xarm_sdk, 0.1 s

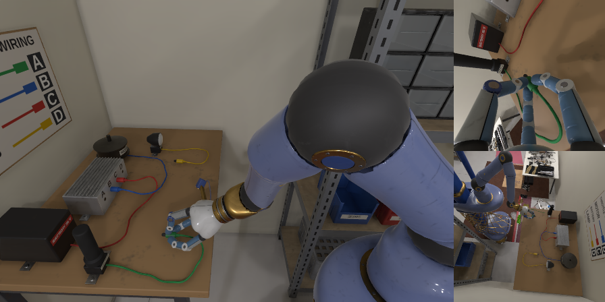R 553 -125 45, 80 -2 -60, -60 3 -80, 10, tips 0 -11 144, 14 4 145, -13 4 145. Base. Camera 414 253 552, 1 -83 -55, -100 -3 2
arm.set_servo_cartesian([552.9, -125.1, 45.2, -126.8, 0.6, -91.7])
arm.set_gripper_position(60)
arm.move_thumb(0.0, -10.8, 143.7)
arm.move_index(13.8, 4.5, 145.0)
arm.move_middle(-13.0, 4.4, 145.2)
base.move(0.0, 0.0, 0.0)

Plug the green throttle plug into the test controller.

arm.set_servo_cartesian([590.7, -154.0, 59.4, -126.9, 0.4, -91.4])
arm.set_gripper_position(0)
arm.move_thumb(0.0, -8.8, 142.5)
arm.move_index(2.6, 1.6, 140.0)
arm.move_middle(-1.9, 1.8, 139.8)
base.move(0.2, 0.1, 0.0)
